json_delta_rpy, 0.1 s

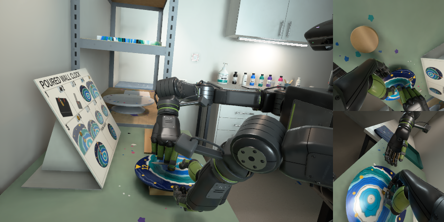R 504 51 891, -1 0 -100, 6 100 0, 2, tips 17 34 106, 19 56 108, 6 45 62, -10 43 56, -22 41 51. L 495 169 926, 24 -94 -25, -10 -28 95, 35, tips 15 -23 124, 21 -72 125, 4 -74 126, -12 -76 122, -27 -80 110. Base. Camera 589 604 1181, -11 -97 -24, -99 9 9

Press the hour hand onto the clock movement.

{"right": {"position": {"x": 0.2, "y": 0.1, "z": -1.5}, "grip": 0.00}, "left": {"grip": 0.36}}
